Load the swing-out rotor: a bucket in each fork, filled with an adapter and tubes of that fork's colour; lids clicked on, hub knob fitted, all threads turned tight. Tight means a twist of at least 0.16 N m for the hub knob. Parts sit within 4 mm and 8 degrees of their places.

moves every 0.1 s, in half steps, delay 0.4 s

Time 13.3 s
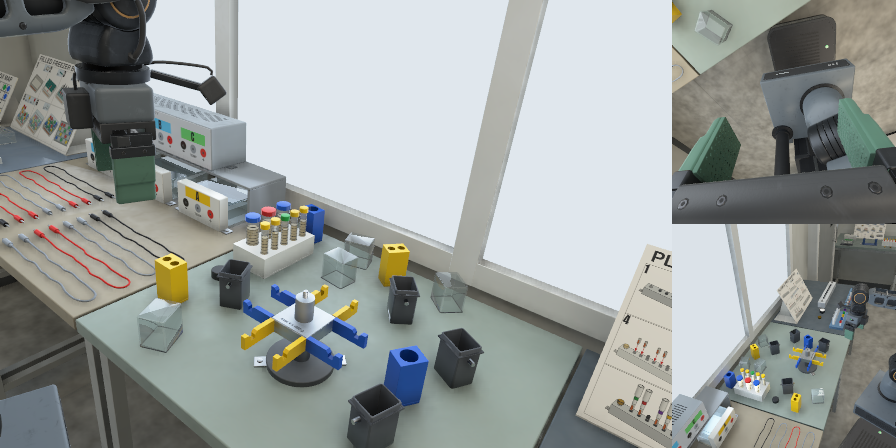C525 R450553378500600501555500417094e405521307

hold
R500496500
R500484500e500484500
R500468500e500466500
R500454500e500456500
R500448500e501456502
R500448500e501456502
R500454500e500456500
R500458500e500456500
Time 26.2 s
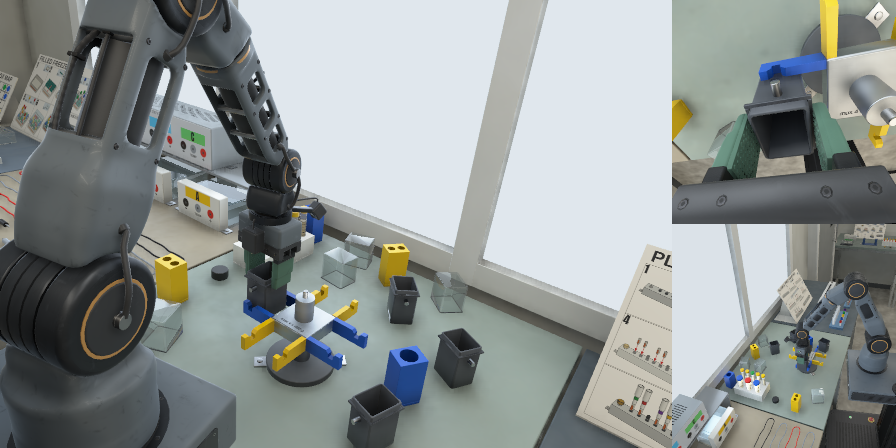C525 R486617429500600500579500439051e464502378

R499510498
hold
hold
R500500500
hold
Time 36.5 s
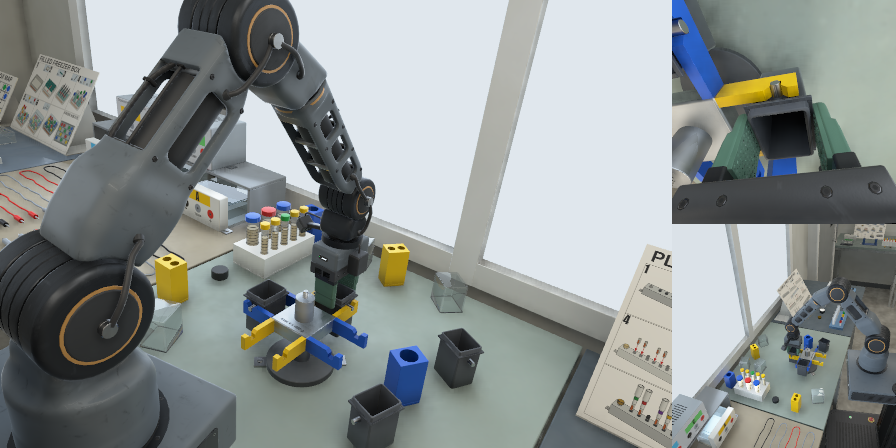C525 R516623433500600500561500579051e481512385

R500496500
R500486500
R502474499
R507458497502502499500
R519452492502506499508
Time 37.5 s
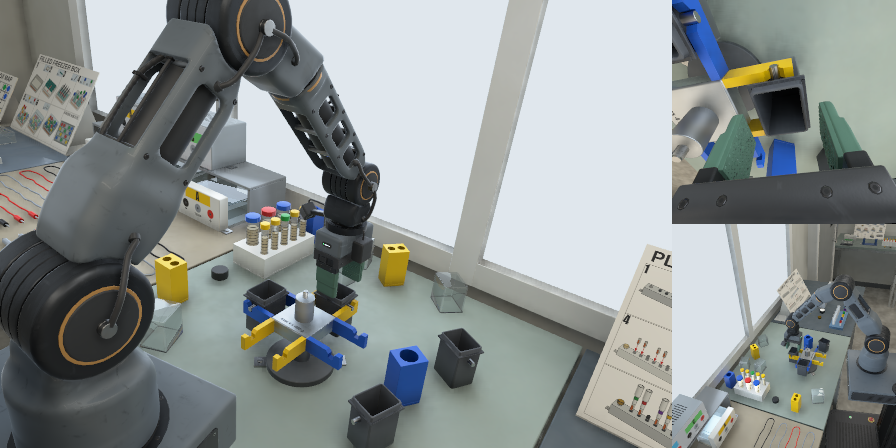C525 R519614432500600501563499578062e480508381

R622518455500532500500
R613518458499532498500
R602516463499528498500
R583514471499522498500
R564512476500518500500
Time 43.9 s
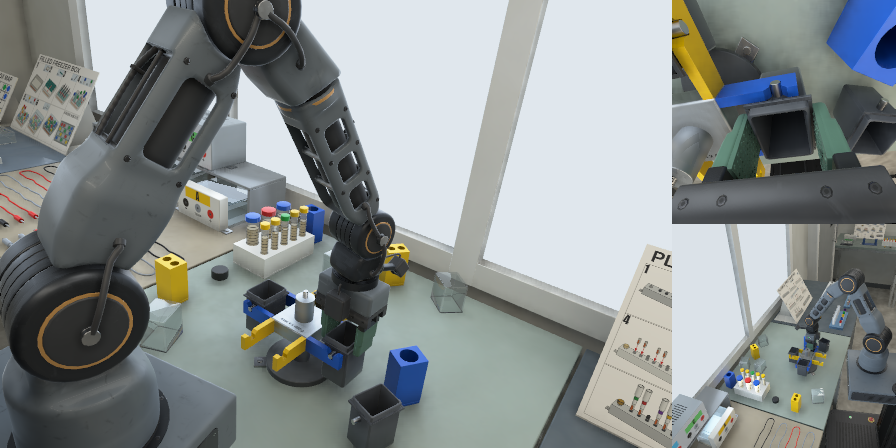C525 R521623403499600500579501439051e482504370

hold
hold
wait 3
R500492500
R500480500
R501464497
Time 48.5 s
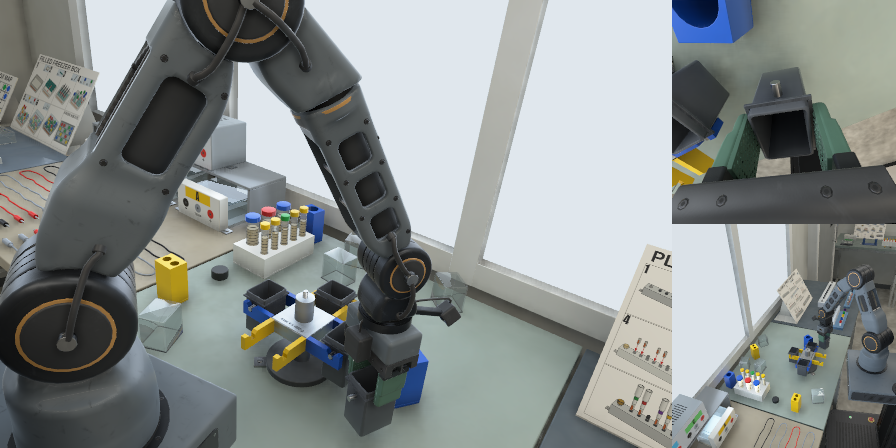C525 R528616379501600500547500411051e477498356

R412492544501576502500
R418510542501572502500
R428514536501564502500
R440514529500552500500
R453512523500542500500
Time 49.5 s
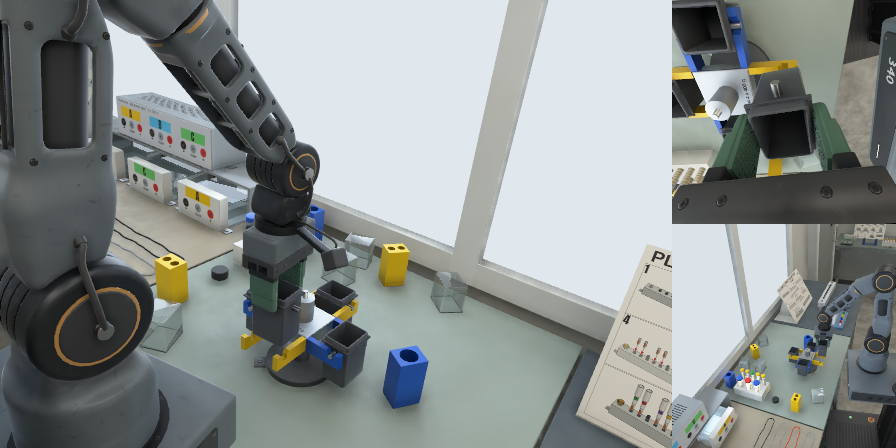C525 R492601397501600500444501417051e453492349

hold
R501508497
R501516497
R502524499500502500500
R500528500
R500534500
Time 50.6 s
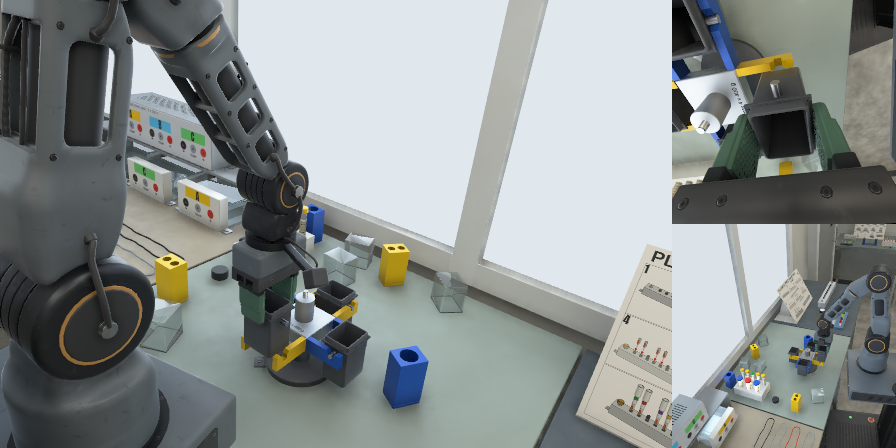C525 R490609398500600500439500421051e459494356

R499526498
R499518498
R500510500
hold
hold
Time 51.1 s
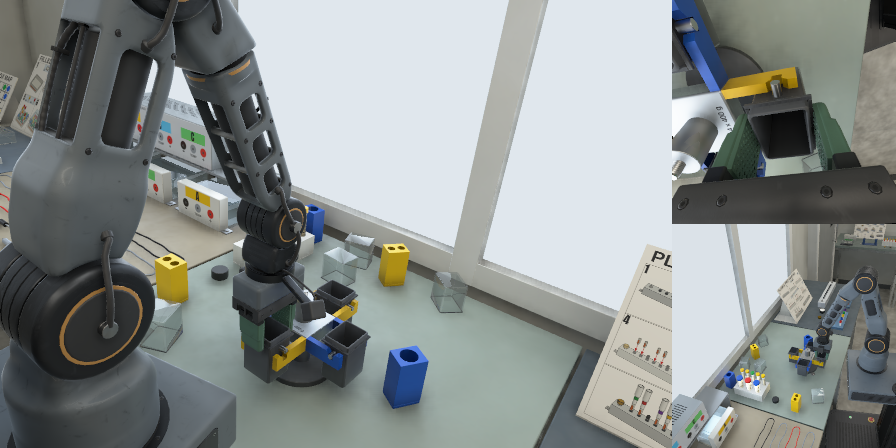C525 R490621398500600500439500421051e466497366

R500502500500500500511
hold
hold
hold
hold
hold
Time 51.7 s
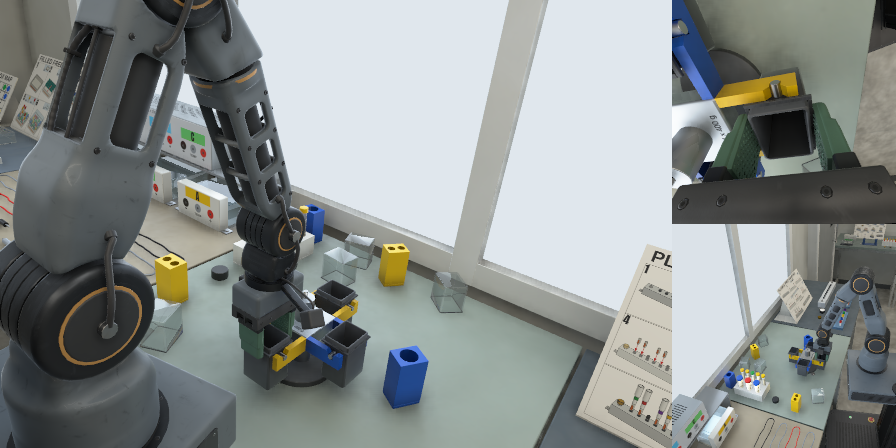C525 R490623398500600500439501421051e467498367

R500498500
R500486500
R501470502
R495456504500496500500
R489452511500490500504
R474466526500478500500
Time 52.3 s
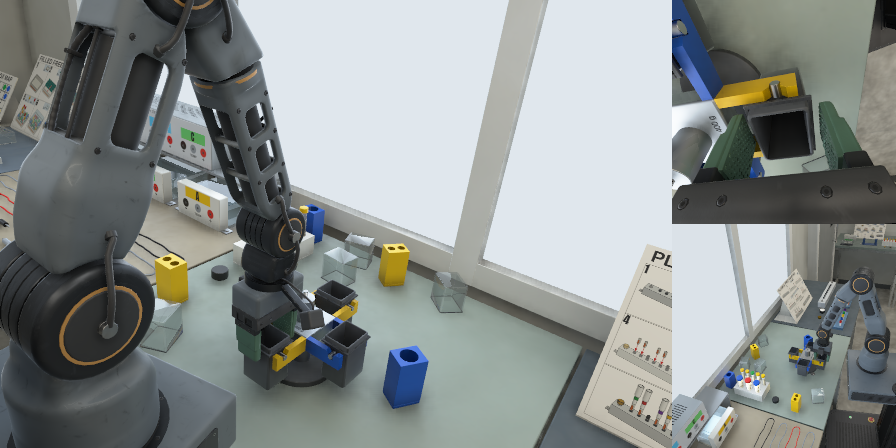C525 R490622398500600500439501421062e466497366

R457488543500464500500
R439500562500450500500
R423504577501438502500
R414506585501430502500
R410506591501426502500
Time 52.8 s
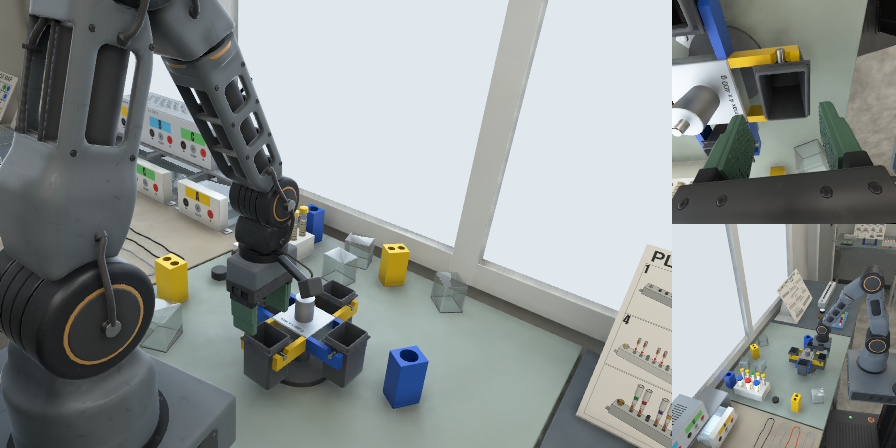C525 R485613403501600501452501412066e459494360

R408508592500424500500
R408510592500424500500
R411512588501426502500
R414512585501430502500
R423510577501438502500
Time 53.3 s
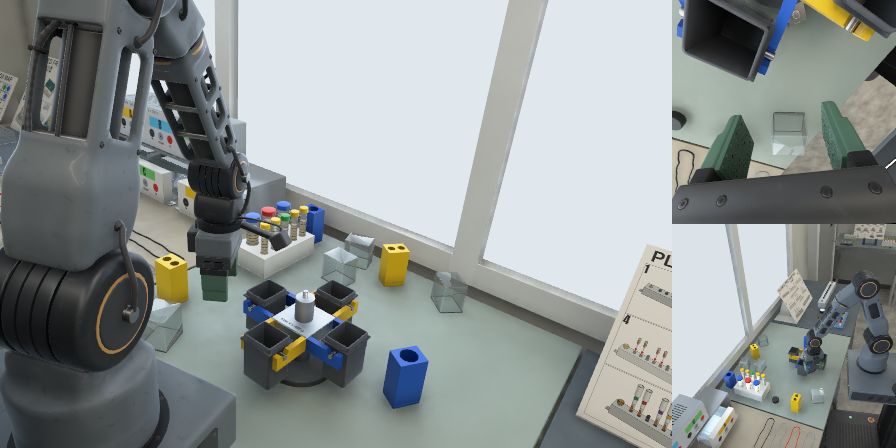C525 R462615426501600500512500401066e454498373

R434510566501446502500
R448508553501456502500
R459506543501466502500
R472504527501478502500
R483502516500486500500
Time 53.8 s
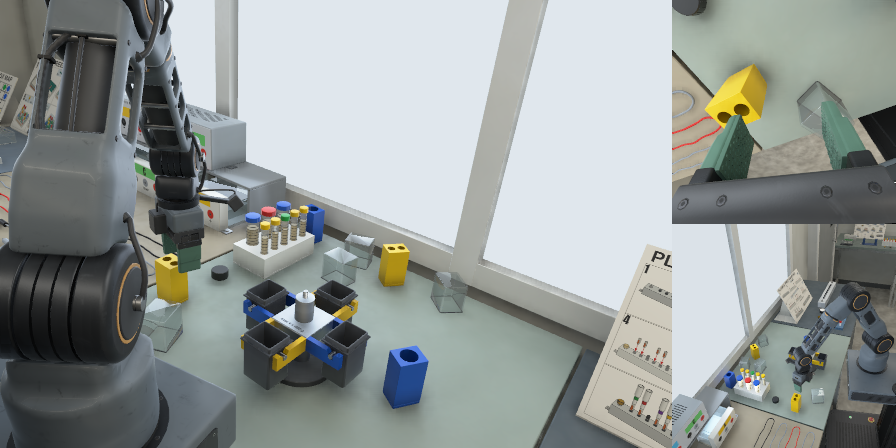C525 R439618447500600500569500428066e446506388

R492500507
hold
hold
R502500499
hold
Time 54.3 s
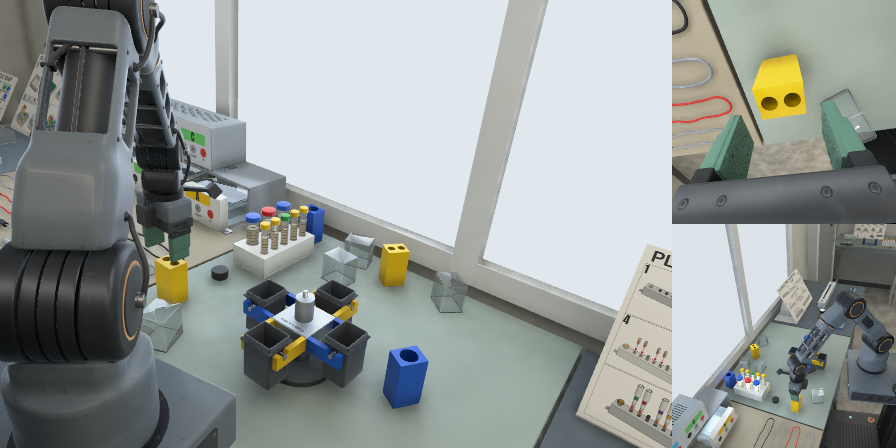C525 R434618453500600500580500439066e443509392

hold
R503510503
R507522506
R507532508
R505538507500498500487
R502532504
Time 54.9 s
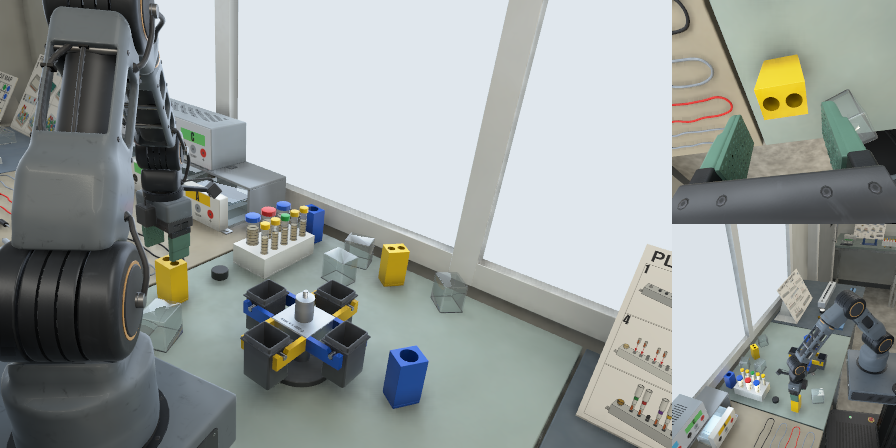C525 R434619453500600500579500439066e443509393

R501522502
R501510502
R500504500
hold
R499500498500500500485
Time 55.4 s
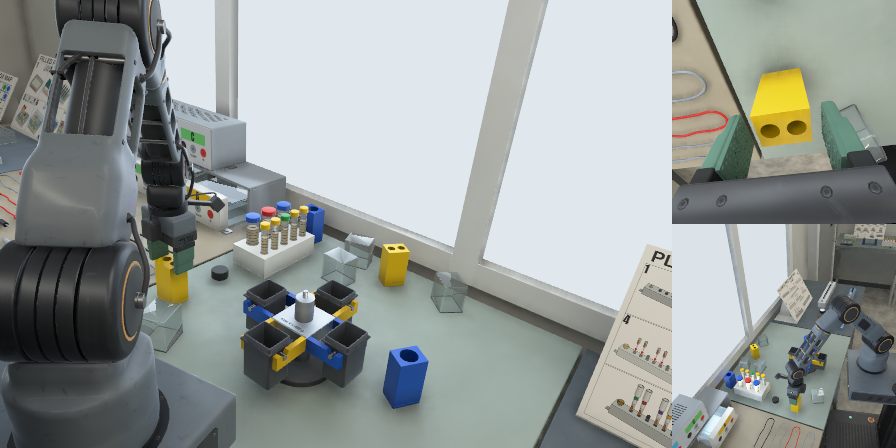C525 R435628454500600500580500440053e443514398

hold
hold
hold
hold
hold
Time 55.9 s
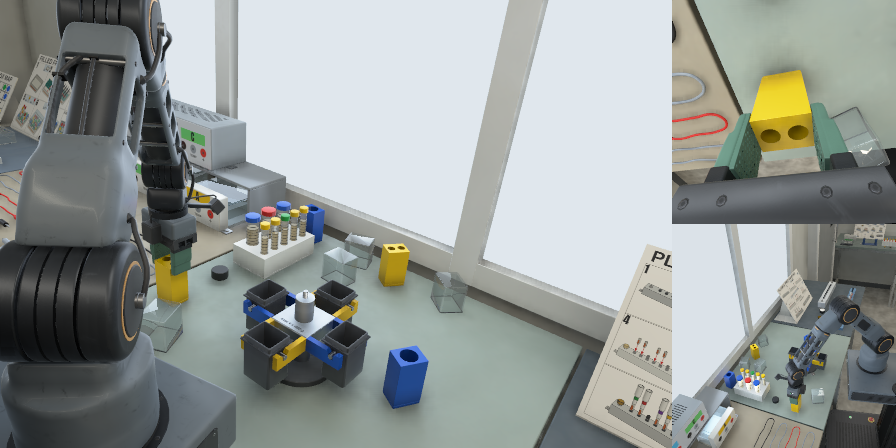C525 R435628454500600500580500440048e443514398

R500486500
R503470497
R518452482
R536440462
R553432439
R567430425
R576436415
R580442411
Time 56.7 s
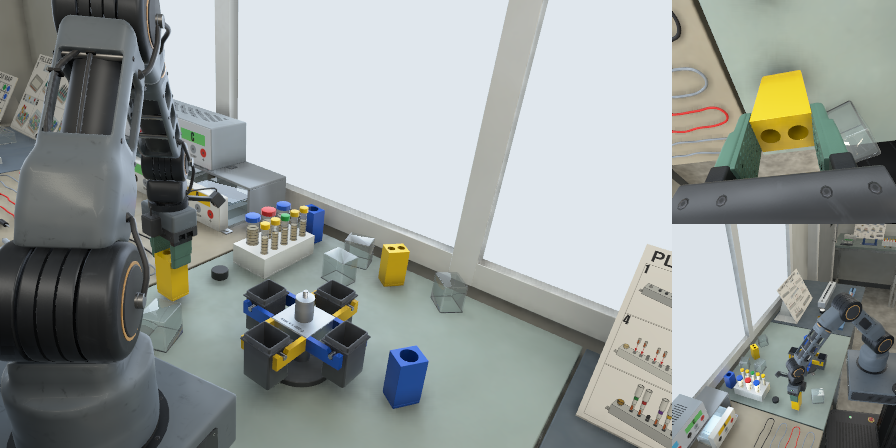C525 R437621452500600500580500440048e445508391

R583452408
R584460405
R581466408
R576468415
R562474429
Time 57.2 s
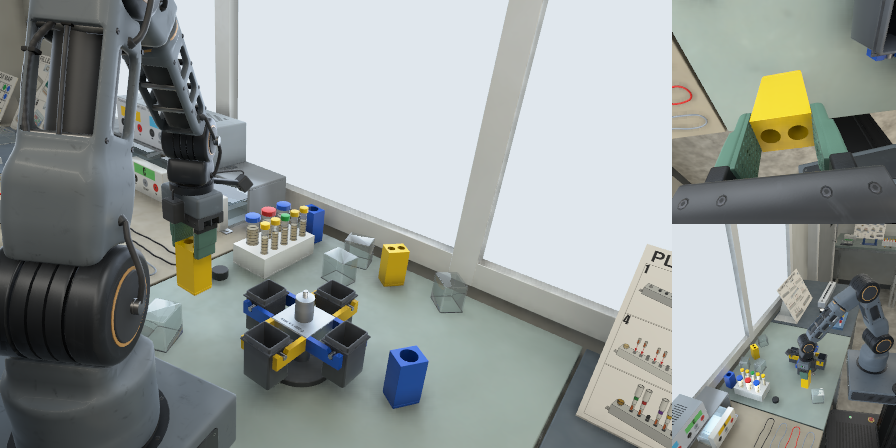C525 R458603429499600501580501440048e452495366

R549480445
R535490464
R523498478500502500500
R511500489
hold
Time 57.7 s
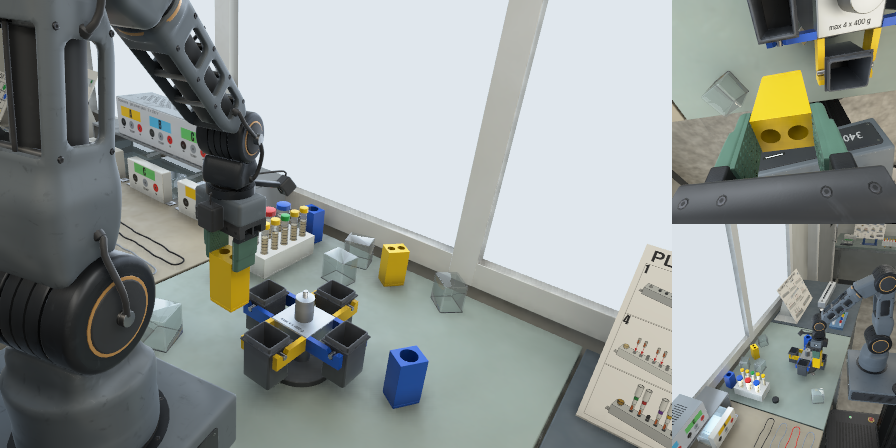C525 R475595410500600501580501440048e451492347

hold
hold
R510500494
R523502486
R538504476
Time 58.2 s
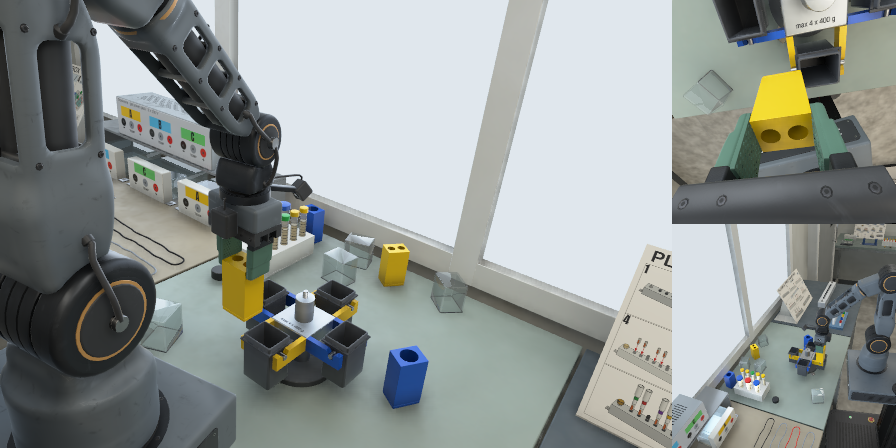C525 R479595405500600501579501439048e450492345

R544506471
R539510473
R527516481497500499500
R513524490
R504530498
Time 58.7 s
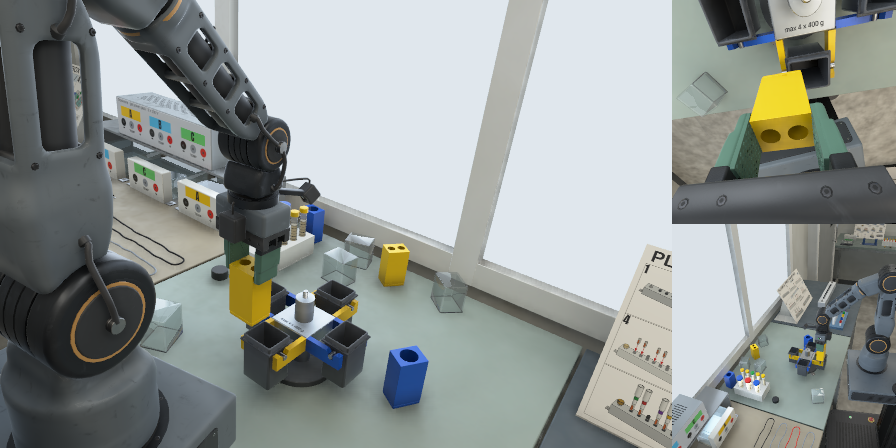C525 R485595402499600501579501439048e450492345

R500538500
R500546500
R500556500
R500558500
R500550500
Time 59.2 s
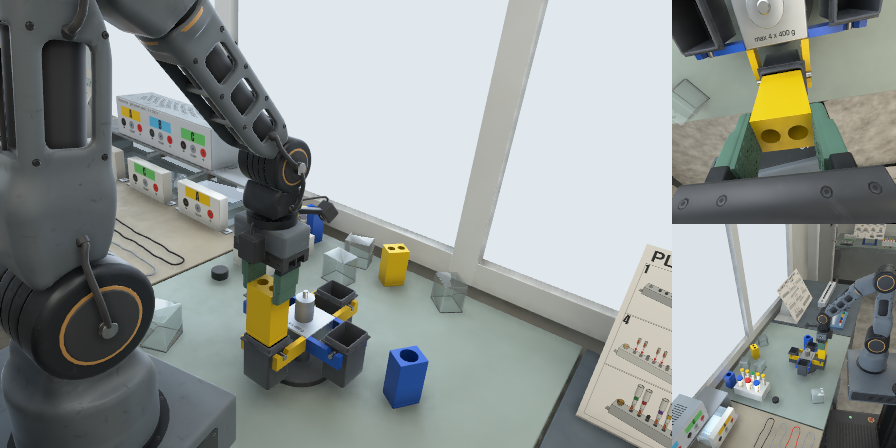C525 R490602399500600500579500439048e454493350

R500538500
R500526500
R500518500
R500510500
hold
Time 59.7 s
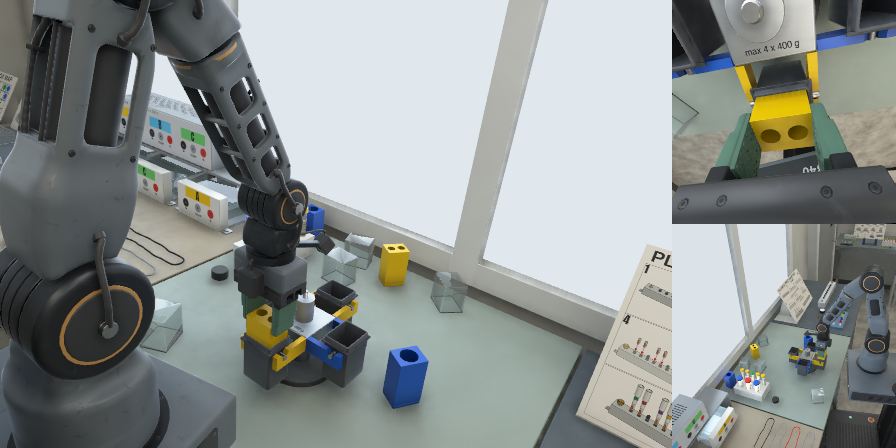C525 R490616399500600500579500439048e463495361

hold
R500500500500500500511
hold
hold
hold
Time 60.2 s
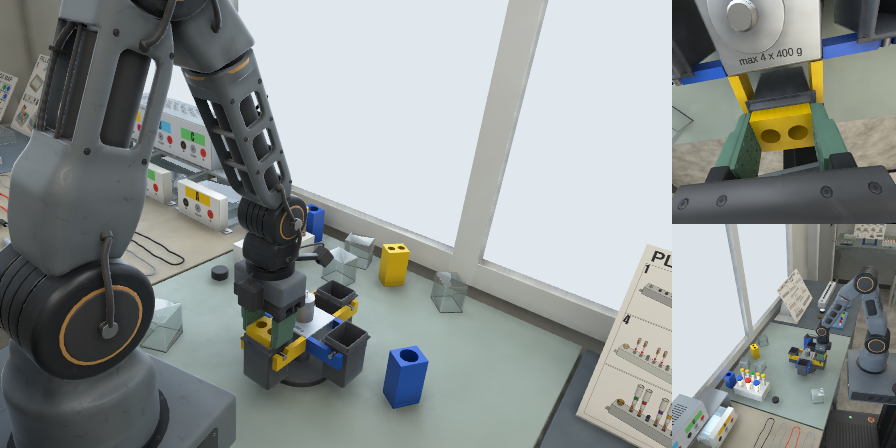C525 R490619399500600500579500439048e464496363

R500498500
R500488500
R502474499
R506462500500502500500
R517458500500504500497
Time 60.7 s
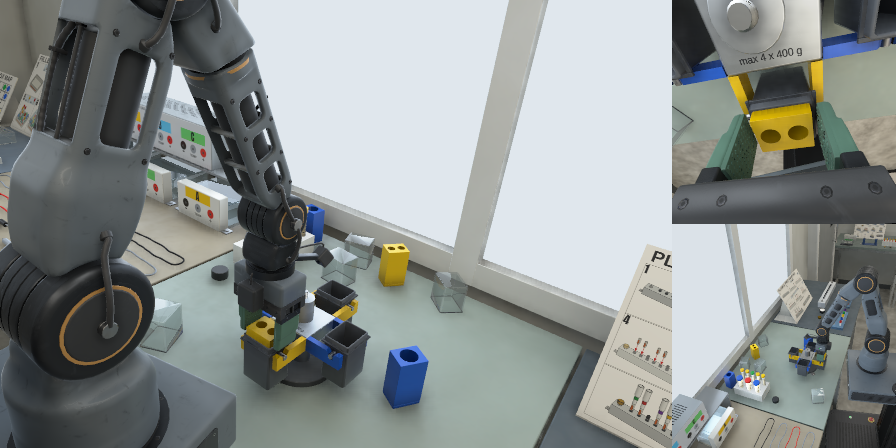C525 R490619399500600500579500439059e464496363

R541474500500512500500
R568492503500520500500
R596506502500528500500
R615508501500534500500
R623510500500538500500
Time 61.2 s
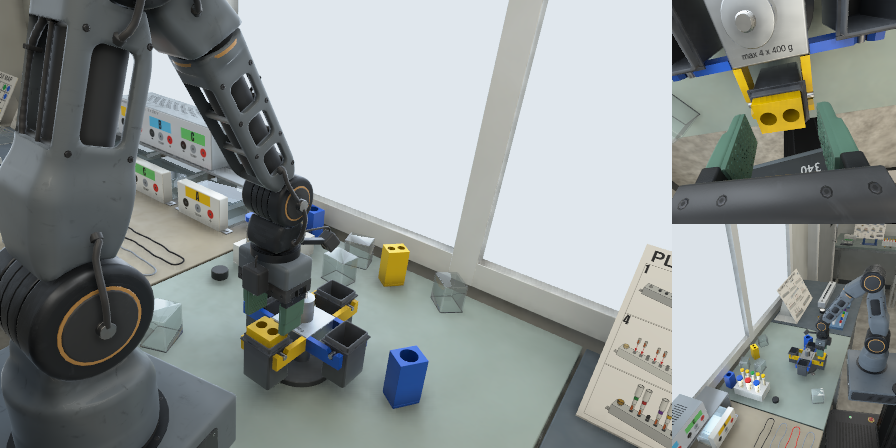C525 R494611399500600500577500436059e461494357

R623510500499538498500
R615510501499534498500
R601510500501530497500
R580516500501524497500
R559522502499518498500
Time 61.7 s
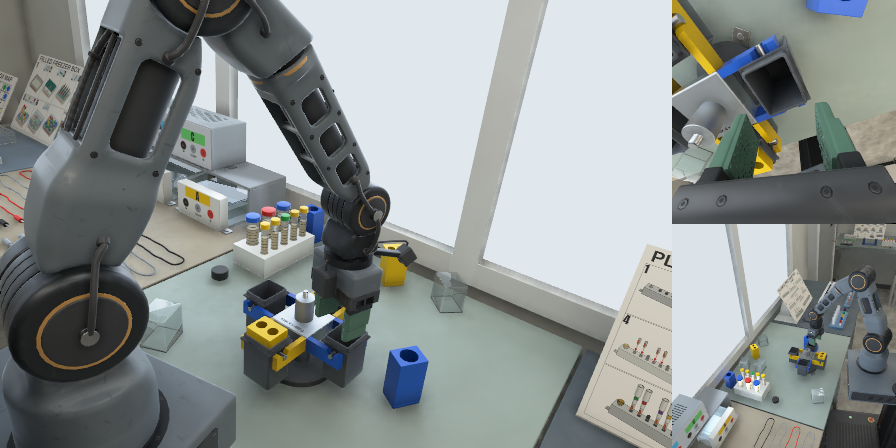C525 R526613399499600500551500414056e477500364

R538522502499512498500
R522518500
R508508499500502500500
hold
hold
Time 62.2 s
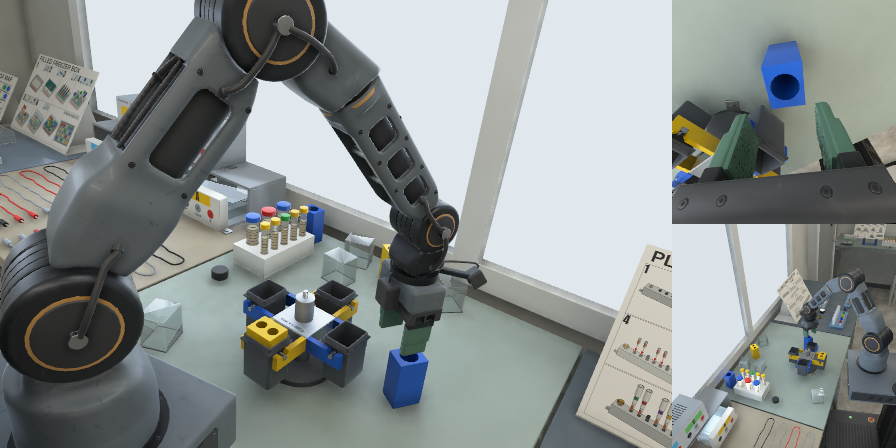C525 R543617399500600500536500407056e490508367

hold
R503510503
R509522505
R510534504
R510538503500500500487
R505534502
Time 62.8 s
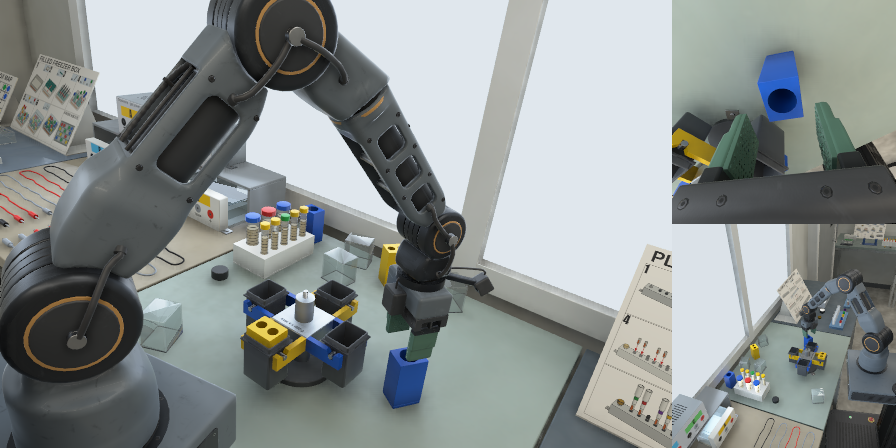C525 R544620399500600500535500406056e492509368

R501524502
hold
hold
R500500500
R500500500500500500485
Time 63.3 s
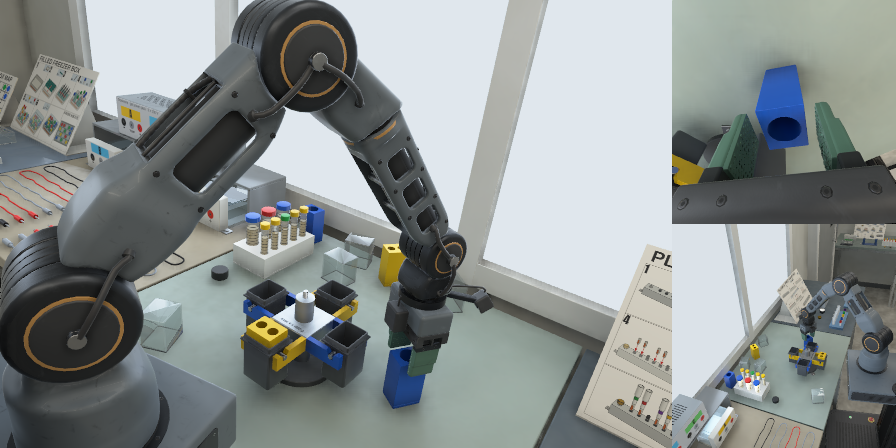C525 R546627400500600500535500406049e497514370

hold
hold
hold
hold
hold
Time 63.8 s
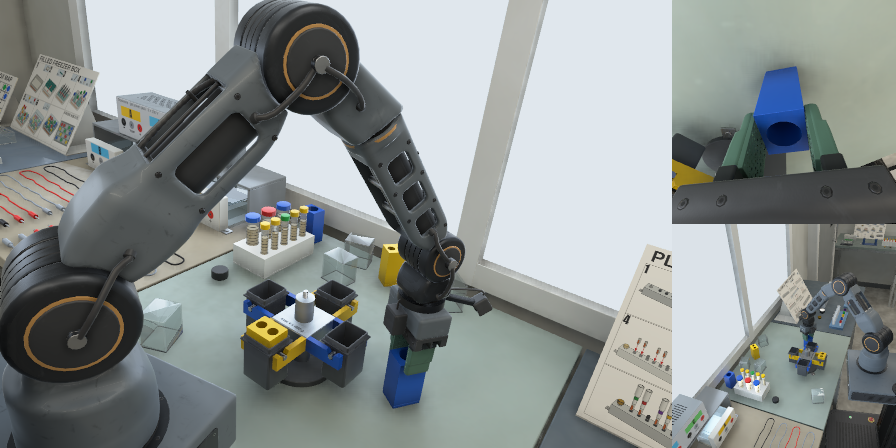C525 R546628400500600500535500406038e497514370

R500488500
R499472498500498500500
R490450497500488500500
R480430493500478500500
R466414490500466500500
R458408487500458500500
R458412487500456500500
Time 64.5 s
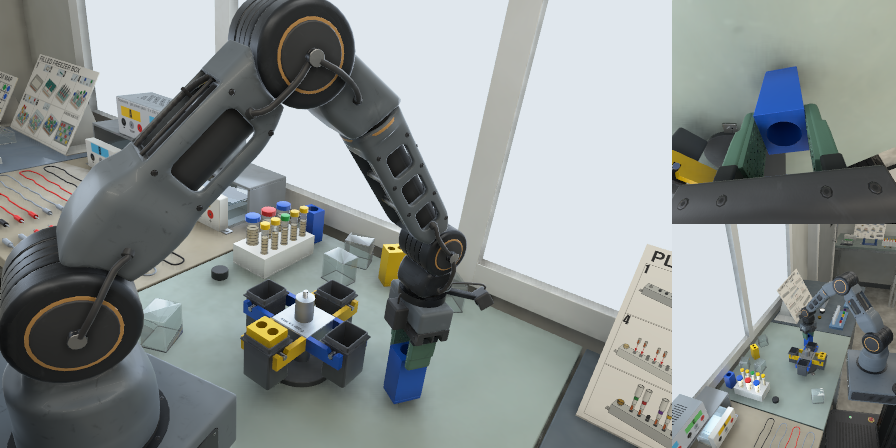C525 R545622399500600500538500408038e494511369

R461422488500460500500
R466442490500466500500
R471464492500470500500
R481484495499478503500
R488494496499486503500
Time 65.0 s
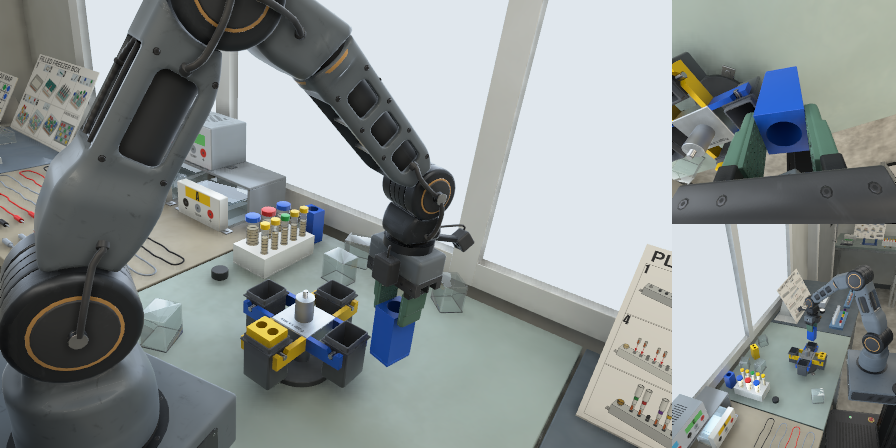C525 R535600396501600501568500426038e477499360

R495498498500494500500
hold
hold
hold
R490502508
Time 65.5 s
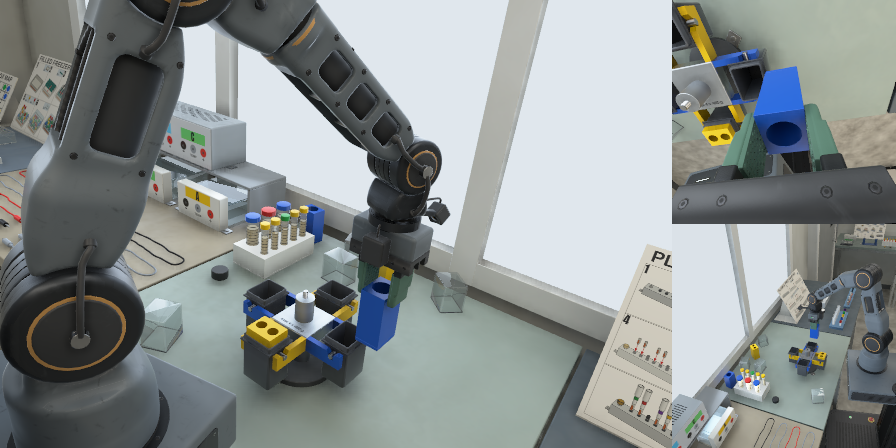C525 R530595395500600500580500439038e471496357

R479502517
R466504529
R460506534
R465512530501500502500
R476516521
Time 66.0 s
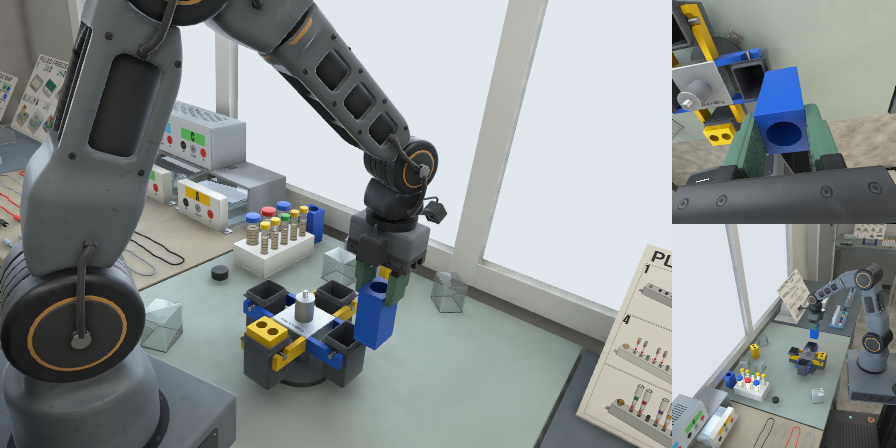C525 R527595397500600500579500439038e470496357

R489522509
R494528502
R498538501
R500548500
R500556500
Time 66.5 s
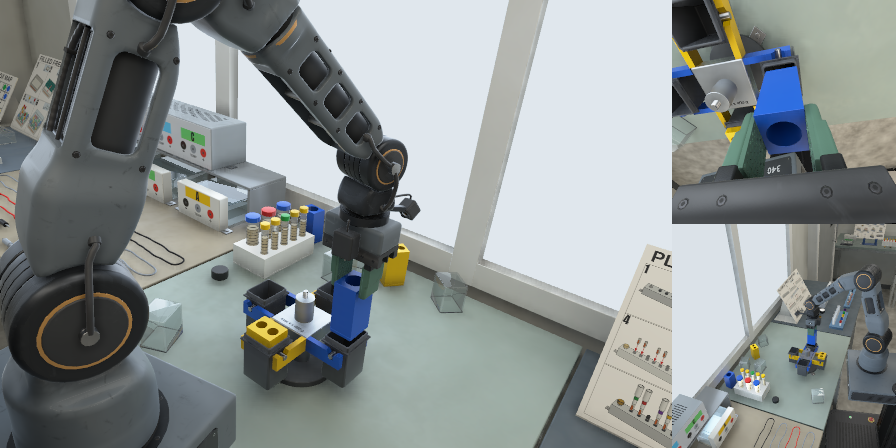C525 R521599403500600501579501439038e469496360

R500558500
R500550500
R500538500
R499528498
R499520498
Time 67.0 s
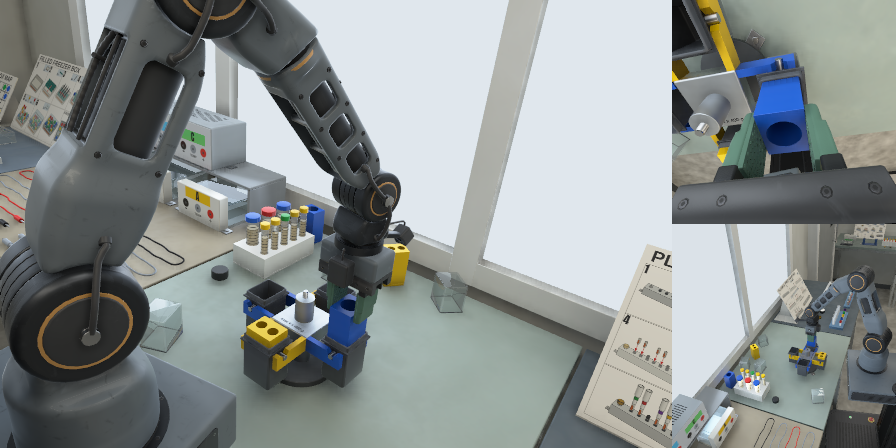C525 R520612403499600501579501439038e476500365

R500510500
hold
hold
R500500500500500500511
hold
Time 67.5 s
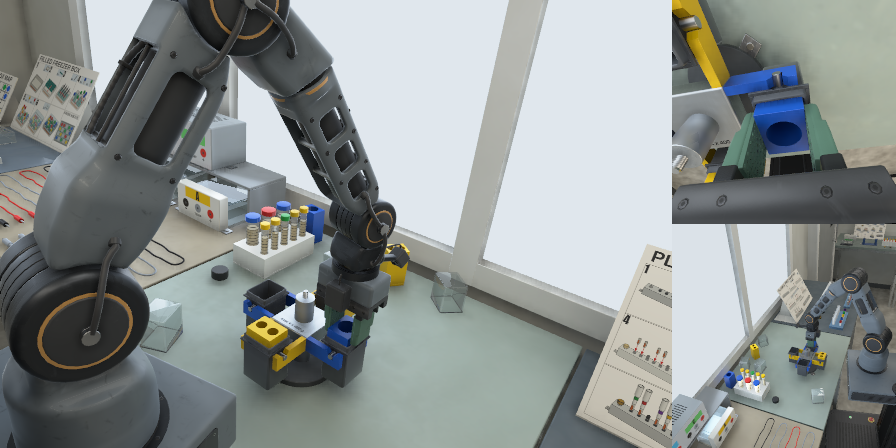C525 R521619403500600501579501439038e480503368

hold
hold
R500498500
R500486500
R500474500
R502462506499498498500
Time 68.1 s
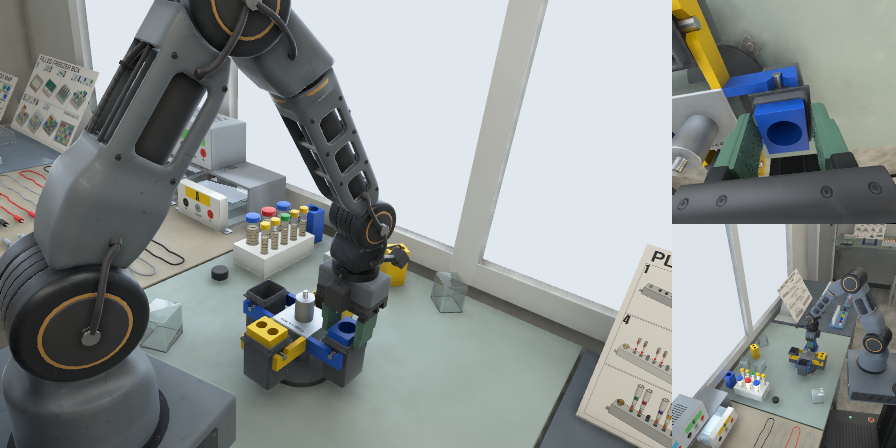C525 R520619403500600501579501439049e480503368

R505458517499494498517
R512474540500484500500
R521494563500474500500
R529508587500464500500
R535510607500454500500
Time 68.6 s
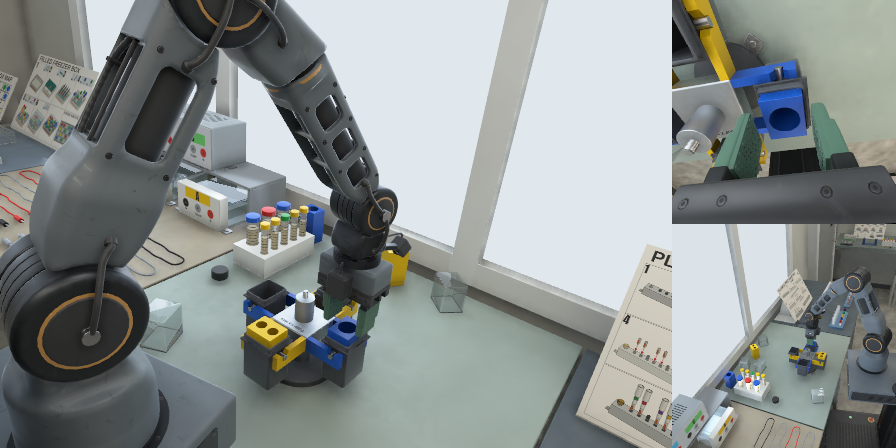C525 R521612404500600500581500441049e476500366

R538512619500450500500
R539512622500450500500
R538514620500450500500
R537516617502450499500
R532518606502456499500
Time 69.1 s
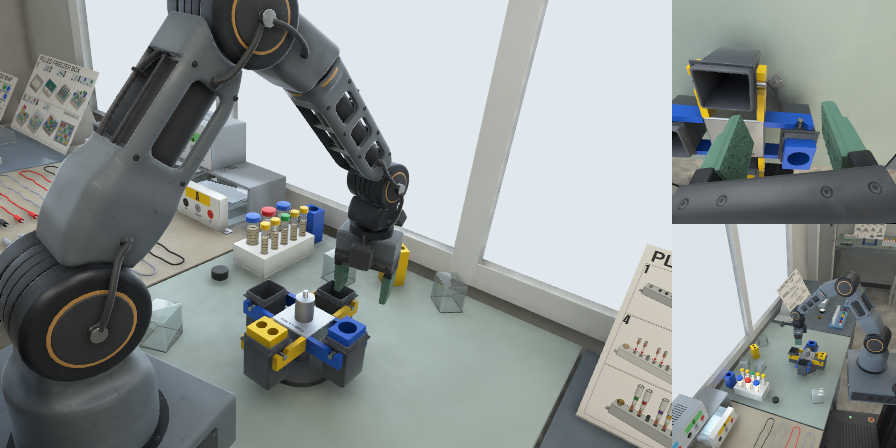C525 R528613428500600500596500472066e483509379

R529516592502462499500
R523514573502468499500
R519510557502476499500
R513508538502484499500
R509504522500490500500
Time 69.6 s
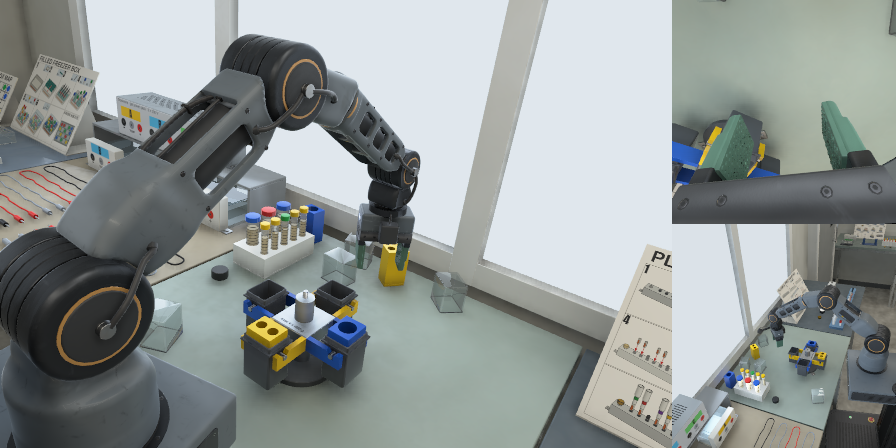C525 R537617457500600500599500513066e491529396

R504502509
R502500504
hold
hold
B504500500
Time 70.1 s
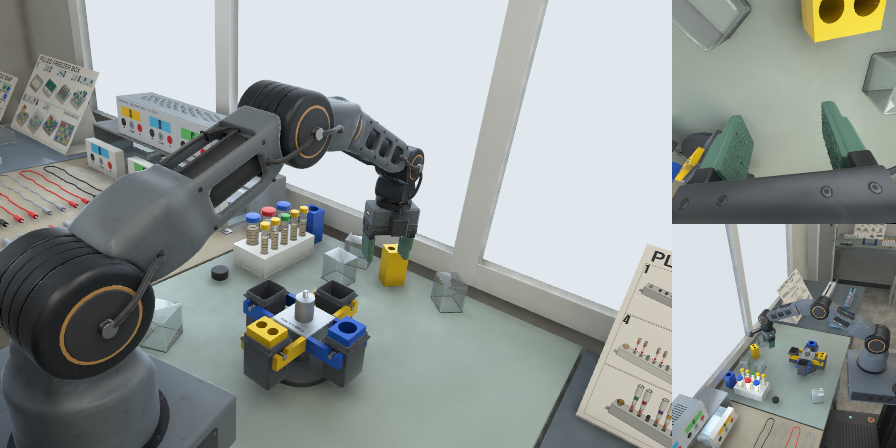C525 R540618466500600500596500527066e493539401

B517500500
B533500500
B544500500
B546500500
B538500500
B523500500
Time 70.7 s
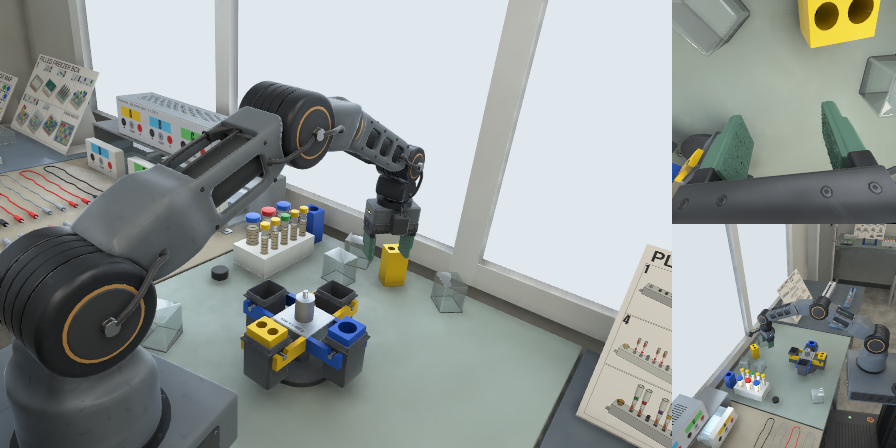C525 R542618470500600500596500527066e496539407

hold
hold
hold
hold
hold
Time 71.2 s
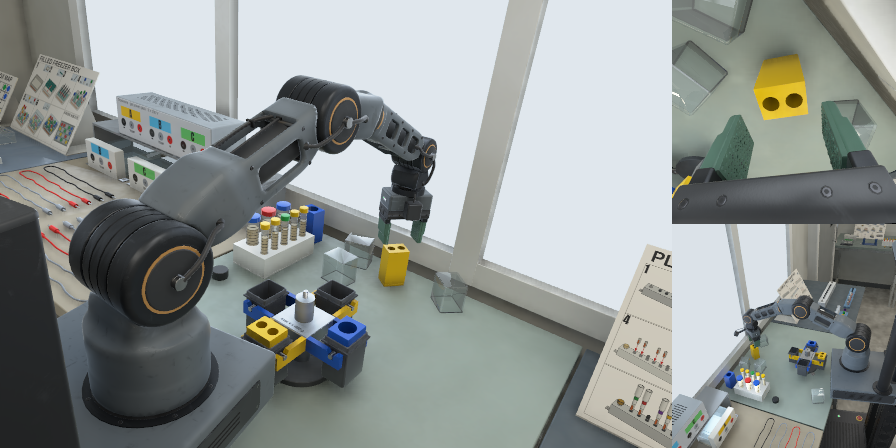C525 R550619487500600500596500527066e503540422

hold
R498510505
R497522508
R497534508
R499536507502500499487
